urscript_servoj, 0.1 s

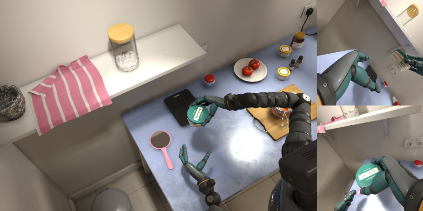R joints -37 78 56 130 63 -61 97, 445 -312 322, 53 52 -67, 70 -71 0, 86, tips 17 -2 125, 20 101 125, 4 98 125, -13 95 122, -28 94 107. L joints 31 10 -66 96 -29 -19 150, 426 -208 203, 3 -100 0, -100 -3 1, 96, tips 15 10 124, 21 -103 125, 4 -106 126, -13 -107 122, -28 -104 102. Torso joints 713. Camera 336 375 1351, 23 -54 -81, -95 -29 -7
servoj([-0.6423, 1.3631, 0.9736, 2.2663, 1.0993, -1.0677, 1.6863]) # right
rq_move(27) # right
set_thumb([0.017, -0.002, 0.125]) # right
set_index([0.020, 0.101, 0.125]) # right
set_middle([0.004, 0.098, 0.125]) # right
set_ring([-0.013, 0.095, 0.122]) # right
set_little([-0.028, 0.094, 0.107]) # right
servoj([0.5362, 0.1825, -1.1470, 1.6791, -0.5038, -0.3241, 2.6211]) # left
rq_move(0) # left
set_thumb([0.015, 0.010, 0.124]) # left
set_index([0.021, -0.103, 0.125]) # left
set_middle([0.004, -0.106, 0.126]) # left
set_ring([-0.013, -0.107, 0.122]) # left
set_little([-0.028, -0.104, 0.102]) # left
set_torso([0.713])

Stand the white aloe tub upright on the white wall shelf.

servoj([-0.5492, 1.4912, 1.0417, 2.1263, 1.2117, -1.1826, 1.6743]) # right
rq_move(67) # right
set_thumb([0.018, 0.032, 0.124]) # right
set_index([0.021, 0.084, 0.128]) # right
set_middle([0.004, 0.087, 0.125]) # right
set_ring([-0.012, 0.089, 0.122]) # right
set_little([-0.028, 0.095, 0.107]) # right
servoj([0.5178, 0.2657, -1.1288, 1.7451, -0.4782, -0.3016, 2.6164]) # left
set_thumb([0.015, 0.011, 0.123]) # left
set_index([0.021, -0.105, 0.124]) # left
set_little([-0.028, -0.104, 0.103]) # left
